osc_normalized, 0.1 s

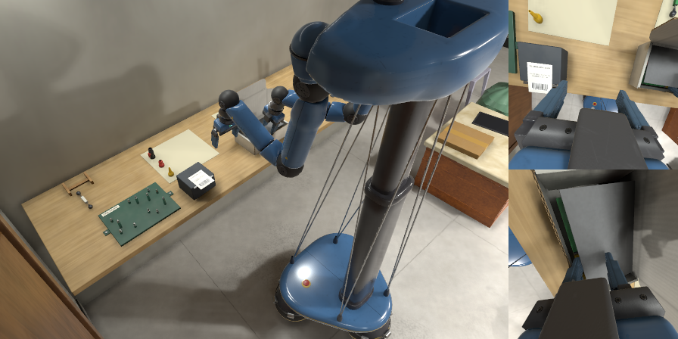R 529 -17 952, 31 1 -95, 95 2 31, 44. L 484 269 1074, 26 0 -97, 0 -100 0, 94. Base. Camera -516 913 2049, 56 -44 -70, -65 -76 -4

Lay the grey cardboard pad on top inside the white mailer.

[-0.002, 0.002, 0.006, 0.000, 0.000, 0.000, 0.06, 0.013, -0.005, -0.007, -0.004, 0.006, -0.028, -0.99, 0.000, 0.000, 0.000]
